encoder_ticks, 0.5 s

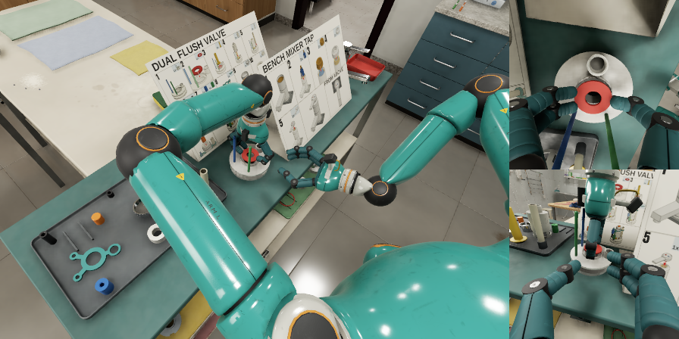R joints 120 47 -115 135 164 67 21, 472 63 90, 70 67 -24, 71 -68 18, 38, tips 0 -28 146, 12 27 147, -12 27 147. L joints 119 57 -93 90 -77 77 -85, 554 144 47, 2 0 -100, -78 -62 -1, 42, tips 0 30 130, 12 -29 130, -12 -29 131. Torso joints 408. Base. Camera 74 313 666, 56 -22 -80, -28 -96 6
3414,2581,741,3581,3915,2816,2287,38,0,-28,146,12,27,147,-12,27,147,3405,2697,989,3074,1173,2927,1081,42,0,30,130,12,-29,130,-12,-29,131,408,0,0,2048

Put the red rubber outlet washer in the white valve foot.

3414,2581,741,3580,3915,2816,2287,38,0,-28,146,12,27,147,-12,27,147,3394,2691,986,3067,1170,2922,1077,27,0,26,128,12,-27,131,-12,-26,130,408,0,0,2048
